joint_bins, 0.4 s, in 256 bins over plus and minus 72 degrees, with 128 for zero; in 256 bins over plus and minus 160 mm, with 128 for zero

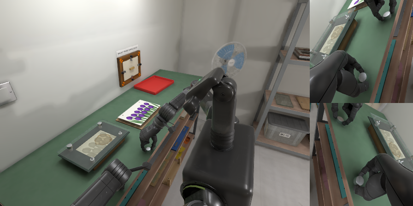R joints 103 58 -95 140 67 -58 43, 368 -107 16, 0 0 -100, 69 72 0, 13, tips 15 27 124, 15 64 126, 6 45 63, -10 43 56, -22 42 51. L joints 125 55 -119 141 64 -49 55, 367 114 15, 0 0 -100, -74 67 0, 12, tips 15 -28 124, 16 -65 125, 7 -45 63, -10 -42 56, -22 -42 51. Torso joints 196. Base. Camera 45 434 652, 41 -77 -50, -88 -47 1

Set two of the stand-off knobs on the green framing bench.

134 125 133 125 135 121 135 61 128 122 128 128 135 127 128 127 131 128 127 130 128 127 130 135 128 131 123 145 129 114 54 129 134 128 128 123 128 128 129 132 128 129 131 128 129 130 128 128 128 128
